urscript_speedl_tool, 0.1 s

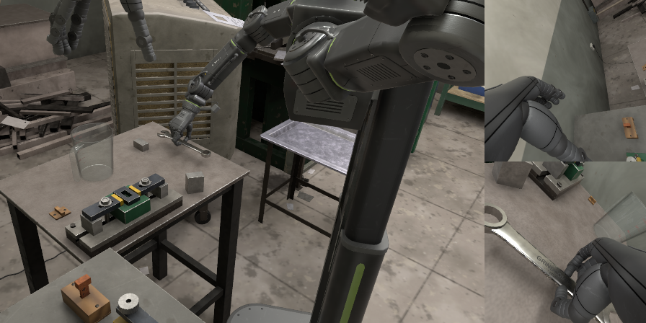R -147 738 1287, -1 100 0, -62 -1 -78, 6, tips 14 26 90, 15 51 91, 5 37 53, -8 35 47, -18 35 43. L -146 167 509, 0 100 0, 99 0 -16, 81, tips 13 10 103, 18 -89 104, 3 -90 105, -11 -90 102, -24 -88 86. Base. Camera 1548, 4 52 85, 100 -8 0

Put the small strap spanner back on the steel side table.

speedl(in_tool([-0.009, -0.005, 0.067, 0.00, 0.00, 0.00]), a=5) # right
rq_move(255) # right
set_thumb([-0.010, 0.002, -0.009]) # right
set_index([0.000, 0.000, 0.000]) # right
set_middle([0.000, 0.000, 0.000]) # right
set_ring([0.000, 0.000, 0.000]) # right
set_little([0.000, 0.000, 0.000]) # right
speedl(in_tool([0.000, 0.000, 0.000, 0.00, 0.00, 0.00]), a=5) # left
rq_move(0) # left
set_thumb([0.000, 0.000, 0.000]) # left
set_index([0.000, 0.000, 0.000]) # left
set_middle([0.000, 0.000, 0.000]) # left
set_ring([0.000, 0.000, 0.000]) # left
set_little([0.000, 0.000, 0.000]) # left
set_base([0.000, 0.000, 0.00])
